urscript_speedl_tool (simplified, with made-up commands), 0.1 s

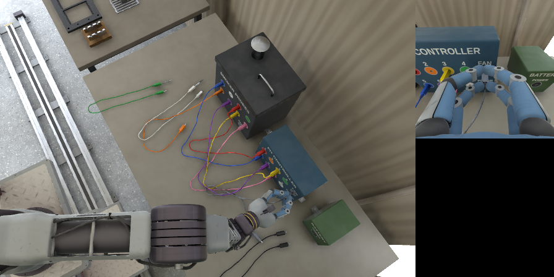R 266 1040 139, 80 36 49, 52 0 -85, 0, tips 19 -7 144, 18 5 144, -18 9 146, -18 -9 146. Base. Camera 1175, 0 95 32, 100 0 0

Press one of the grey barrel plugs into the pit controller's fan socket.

speedl(in_tool([0.000, 0.000, 0.000, 0.00, 0.00, 0.00]), a=5)
rq_move(254)
set_thumb([0.000, 0.000, 0.000])
set_index([0.000, 0.000, 0.000])
set_middle([0.000, 0.000, 0.000])
set_ring([0.000, 0.000, 0.000])
set_base([0.000, 0.000, 0.00])
